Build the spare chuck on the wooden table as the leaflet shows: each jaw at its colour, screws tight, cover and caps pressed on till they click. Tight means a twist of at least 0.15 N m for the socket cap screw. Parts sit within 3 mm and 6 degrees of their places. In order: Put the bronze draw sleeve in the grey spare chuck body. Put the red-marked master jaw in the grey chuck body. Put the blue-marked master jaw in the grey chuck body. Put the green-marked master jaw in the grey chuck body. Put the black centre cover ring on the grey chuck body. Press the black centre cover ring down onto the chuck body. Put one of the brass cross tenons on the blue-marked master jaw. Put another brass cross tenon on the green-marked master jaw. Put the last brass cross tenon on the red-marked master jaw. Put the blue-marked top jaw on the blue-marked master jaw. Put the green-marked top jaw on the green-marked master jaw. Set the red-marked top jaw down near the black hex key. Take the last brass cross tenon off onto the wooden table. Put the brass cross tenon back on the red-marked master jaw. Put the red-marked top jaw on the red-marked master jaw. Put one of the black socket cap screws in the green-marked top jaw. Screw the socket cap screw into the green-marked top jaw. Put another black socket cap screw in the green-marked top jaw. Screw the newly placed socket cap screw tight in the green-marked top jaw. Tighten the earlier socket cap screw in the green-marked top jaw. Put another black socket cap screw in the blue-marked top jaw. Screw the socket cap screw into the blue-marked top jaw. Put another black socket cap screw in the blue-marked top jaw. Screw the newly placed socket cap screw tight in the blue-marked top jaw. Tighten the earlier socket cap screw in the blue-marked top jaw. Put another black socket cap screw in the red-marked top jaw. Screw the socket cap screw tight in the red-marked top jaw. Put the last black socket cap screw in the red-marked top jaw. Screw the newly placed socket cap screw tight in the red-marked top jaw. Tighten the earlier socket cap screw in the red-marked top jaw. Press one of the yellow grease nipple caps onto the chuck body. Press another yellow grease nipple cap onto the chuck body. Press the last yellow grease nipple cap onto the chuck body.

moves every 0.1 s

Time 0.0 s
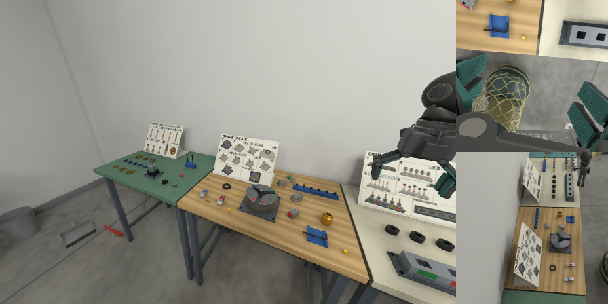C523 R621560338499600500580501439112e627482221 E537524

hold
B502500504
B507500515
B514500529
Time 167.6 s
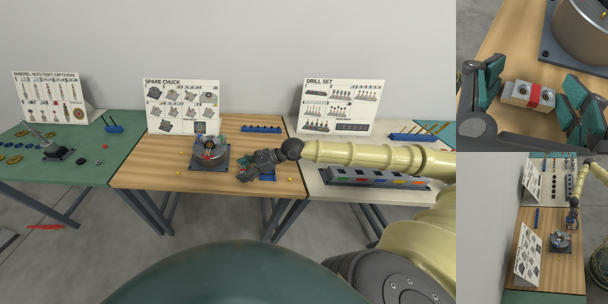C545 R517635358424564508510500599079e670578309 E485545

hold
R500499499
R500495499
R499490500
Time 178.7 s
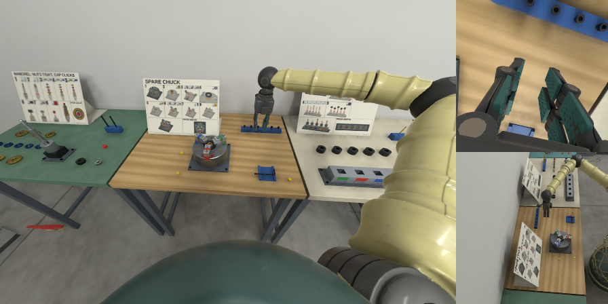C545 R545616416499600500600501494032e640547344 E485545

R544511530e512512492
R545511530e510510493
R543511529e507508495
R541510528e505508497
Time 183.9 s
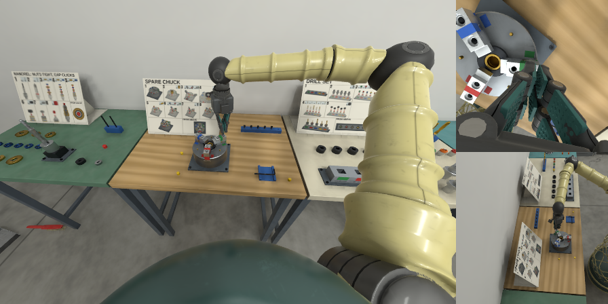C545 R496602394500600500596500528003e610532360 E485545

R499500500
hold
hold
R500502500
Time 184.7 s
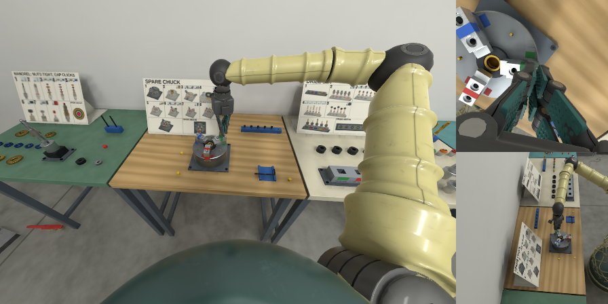C545 R496604394499600499596501528003e610533360 E485545

R500505500
R499504499
R500504499
R500504500
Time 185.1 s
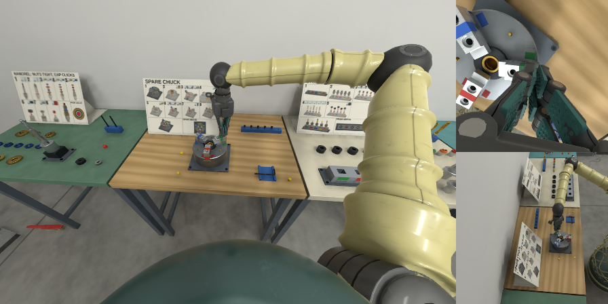C545 R496606394499600499596501528003e610534361 E485545

R500504500
R499504500
R499504499
R500504499
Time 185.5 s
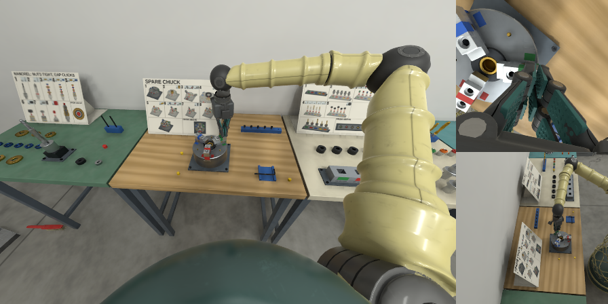C545 R496608394499600499596501528003e610535361 E485545

R500504500
R500505500
R500505500
R500504500e500506502
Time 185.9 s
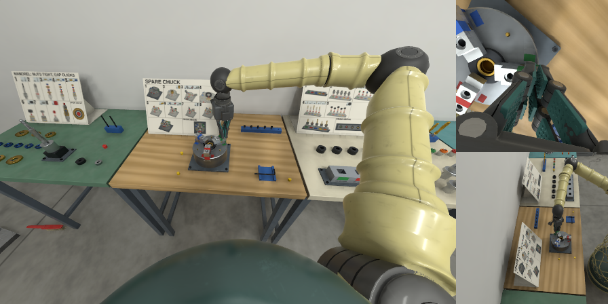C545 R496610394499600499596501528003e610535361 E485545

Re501505501
R500500500
hold
hold
hold
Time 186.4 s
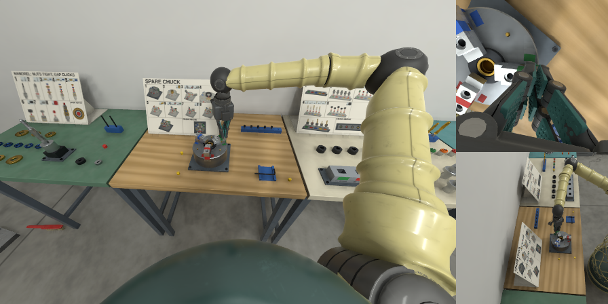C545 R496610394499600499596501528003e610536361 E485545

hold
hold
R500499500
R500497500
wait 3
R499498499501519500500
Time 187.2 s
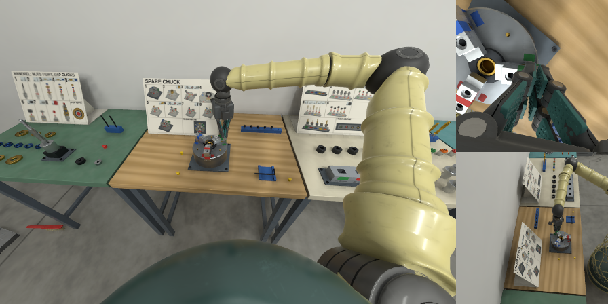C545 R496609394499600499597501525003e610535361 E485545

R499501499501539499500
R499502499500545499500e495490499
R499501499500545500500
R500501500500546501500e497491497
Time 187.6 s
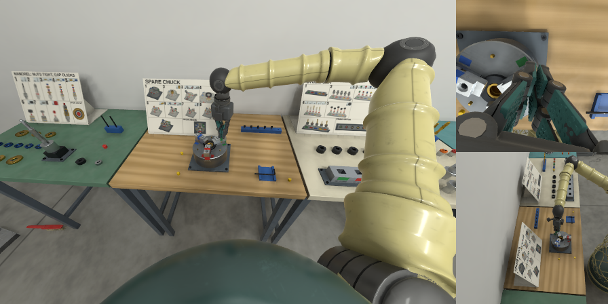C545 R496610393500600500591500458003e608530360 E485545

R500500500500540500510
R499500500500505499505e499498500
R499501499500467499500e503508503
R500502500500450500500e504513504
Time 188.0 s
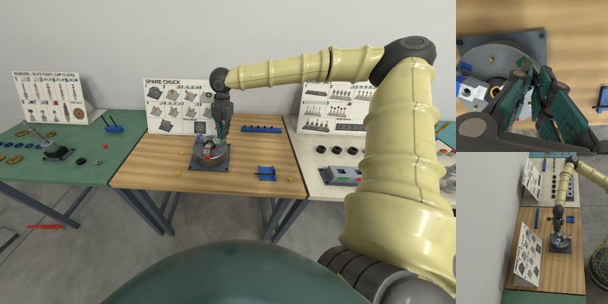C545 R496610393500600500594500467011e608530360 E485545

R500501500500447500500e505512503
R500501500500448500500e503512503
R499499500500448500500e503512503
R499499500500448500500
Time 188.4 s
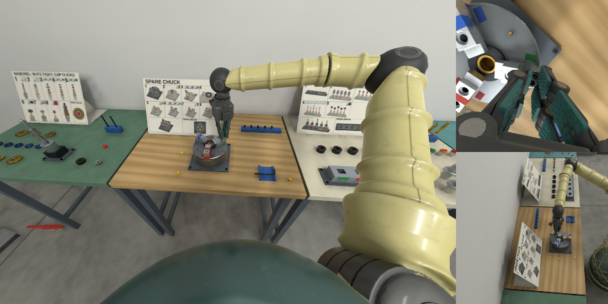C545 R496610394500600499590500544011e610535361 E485545

R500500500500448500500e502510503
R500500500500448500500e502512503
R500500499500448500500e501512503
R500499500501448500500
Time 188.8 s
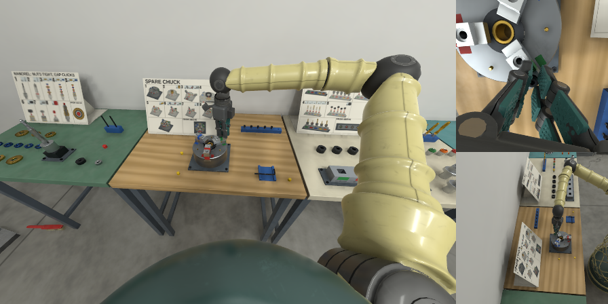C545 R496610394500600500532500595011e611540362 E485545

R499500500501448500500e502509502
R499500499500468499489
R500500499500509499500
R500500500500540500500e500493498
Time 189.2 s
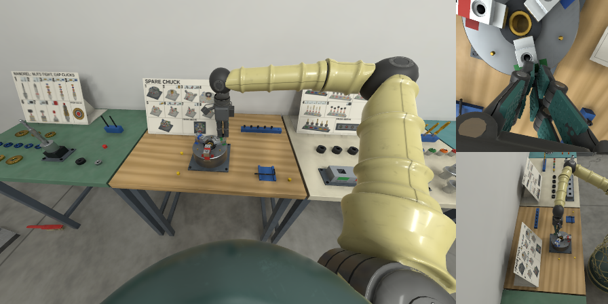C545 R496610393501600500514500599006e611541363 E485545

R500500500500551501500
R499499500500553501500e499492498
R499499500500552500500
R499499500500552500500e497490498
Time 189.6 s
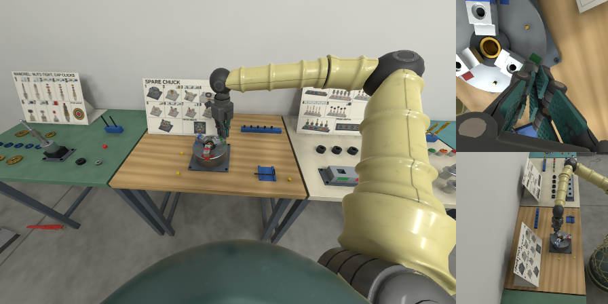C545 R496610394500600500580500560005e610537362 E485545

R500499499500552500500
R500499499500552500500e498490497
R500499500500552500500
R499499500500552500500e497489497
